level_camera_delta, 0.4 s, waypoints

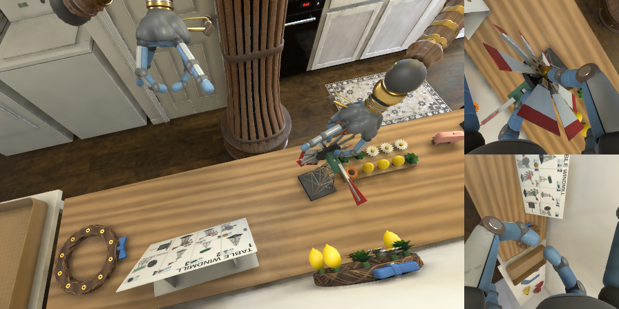R -200 404 404, -6 76 -64, -60 -54 -59, 17, tips 0 -19 163, 146 0 158, 0 18 163, -146 0 157. L 299 679 377, -33 93 -14, -34 2 94, 36, tips 0 28 179, 146 0 158, 0 -28 178, -145 0 158. Base. Camera 1754, -8 88 46, 100 9 0

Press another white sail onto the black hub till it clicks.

R499500500500500500501t500500500i500500500m500500499r500500500 L483498494518500451501t500500500i500500500m500499499r499500499 B500500500
